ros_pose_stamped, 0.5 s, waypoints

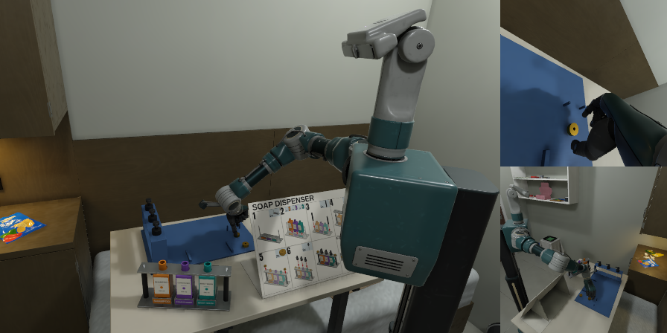R 493 -415 50, -17 -9 -98, 22 -97 6, 30, tips 15 16 125, 15 78 125, 6 43 74, -10 41 66, -21 39 60. Base. Camera 137 634 741, 27 -90 -36, -95 -30 5
pose: {position: {x: 0.4932, y: -0.4150, z: 0.0501}, orientation: {x: 0.990, y: 0.107, z: -0.089, w: 0.038}}
gripper: {position: 0.0302}
thumb: {thumb_x: 0.0148, thumb_y: 0.0156, thumb_z: 0.1246}
index: {index_x: 0.0153, index_y: 0.0782, index_z: 0.1254}
middle: {middle_x: 0.0063, middle_y: 0.0433, middle_z: 0.0740}
ring: {ring_x: -0.0095, ring_y: 0.0408, ring_z: 0.0657}
little: {little_x: -0.0213, little_y: 0.0393, little_z: 0.0595}
base: {forward: 0.0000, left: 0.0000, turn_left: 0.000}

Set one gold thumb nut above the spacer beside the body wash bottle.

pose: {position: {x: 0.4937, y: -0.4145, z: 0.0474}, orientation: {x: 0.990, y: 0.108, z: -0.086, w: 0.038}}
gripper: {position: 0.0303}
thumb: {thumb_x: 0.0149, thumb_y: 0.0155, thumb_z: 0.1246}
index: {index_x: 0.0152, index_y: 0.0775, index_z: 0.1255}
middle: {middle_x: 0.0063, middle_y: 0.0434, middle_z: 0.0739}
ring: {ring_x: -0.0095, ring_y: 0.0408, ring_z: 0.0658}
little: {little_x: -0.0217, little_y: 0.0388, little_z: 0.0596}
